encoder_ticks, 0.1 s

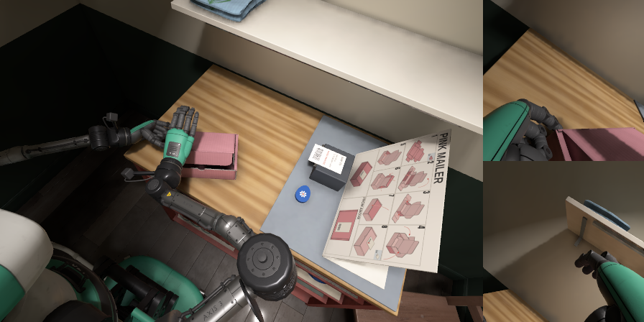R joints 113 31 -115 120 -3 -68 112, 563 39 1006, 71 25 -66, 63 20 75, 96, tips 15 -37 106, 21 130 107, 4 130 108, -12 130 104, -31 124 84. L joints 48 61 -54 112 47 -22 106, 574 108 920, 23 -91 -34, -94 -30 16, 49, tips 18 -4 125, 15 -93 125, 6 -44 74, -10 -40 66, -22 -39 60. Torso joints 210. Base. Camera 233 -308 1640, 46 19 -87, 48 -88 6
3337,2399,736,3416,2019,1278,3322,96,15,-37,106,21,130,107,4,130,108,-12,130,104,-31,124,84,2599,2742,1435,3321,2581,1803,3250,49,18,-4,125,15,-93,125,6,-44,74,-10,-40,66,-22,-39,60,210,0,0,2048

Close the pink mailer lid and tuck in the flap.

3309,2391,711,3415,1930,1235,3365,96,15,-36,106,21,130,107,4,130,108,-12,130,104,-31,124,84,2589,2733,1436,3315,2561,1802,3254,34,5,-5,124,15,-87,126,6,-44,74,-10,-40,65,-22,-39,60,211,0,0,2048
